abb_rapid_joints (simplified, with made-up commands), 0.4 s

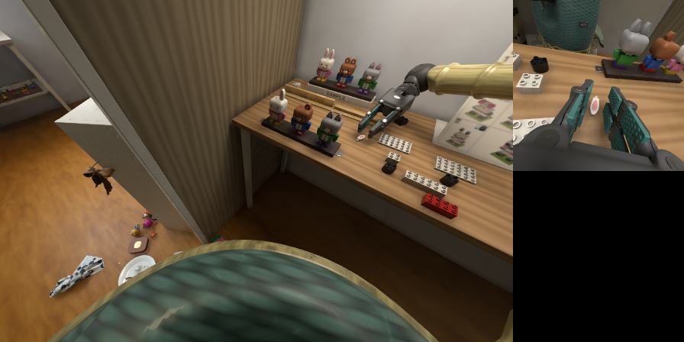R joints 123 41 43 84 -7 -97 63, 698 -223 804, -66 57 -50, 65 76 0, 29. Torso joints 314. Base. Head 15 50. Camera 125 19 1158, 62 17 -77, 26 -97 0
MoveAbsJ [122.8,40.8,43.1,84.1,-7.1,-97.4,62.8], v10, fine, tool0;
g_MoveTo 28.7;
Set_torso [314.3];
Set_base [0.0,0.0,0.0];
Set_head [15.0,49.9];

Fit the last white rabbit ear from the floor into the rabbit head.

MoveAbsJ [122.7,40.9,42.6,86.0,-7.3,-95.4,62.8], v50, fine, tool0;
g_MoveTo 6.7;
Set_head [15.1,49.9];
